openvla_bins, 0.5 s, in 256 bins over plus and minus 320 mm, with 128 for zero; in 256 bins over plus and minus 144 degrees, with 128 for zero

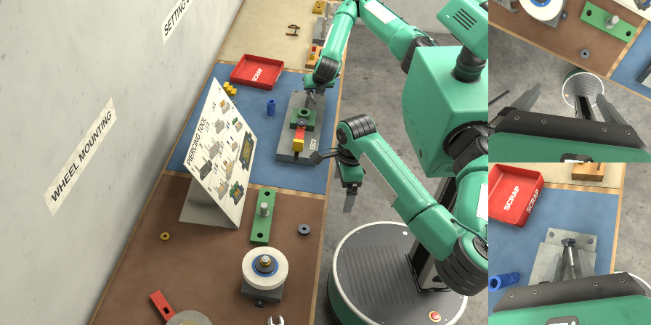R 270 -283 1840, -8 21 97, 99 -10 11, 34. L 262 75 1244, 0 71 71, -5 -70 71, 110. Base. Camera 2056, 0 -71 -71

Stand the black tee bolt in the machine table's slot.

129 132 132 128 128 128 42 128 128 128 128 128 128 255 128 128 128
